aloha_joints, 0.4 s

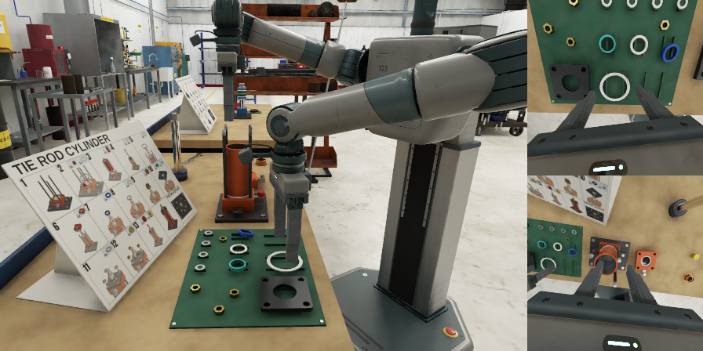R joints 114 38 -102 103 -72 89 -87, 584 -194 273, 0 0 -100, -50 -87 0, 53. L joints 95 30 -109 95 -87 73 -136, 631 155 53, 0 0 -100, -34 -94 0, 90. Torso joints 642. Base. Camera 1016 679 430, -50 -80 -33, -85 53 1
[1.652, 0.529, -1.909, 1.660, -1.526, 1.266, -2.381, 0.70, 1.983, 0.671, -1.777, 1.806, -1.249, 1.550, -1.521, 0.41, 0.642, 0.000, 0.000, 0.000]

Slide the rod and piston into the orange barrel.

[1.652, 0.529, -1.909, 1.660, -1.526, 1.266, -2.381, 0.70, 1.989, 0.837, -1.799, 1.706, -1.287, 1.620, -1.775, 0.41, 0.642, 0.000, 0.000, 0.000]
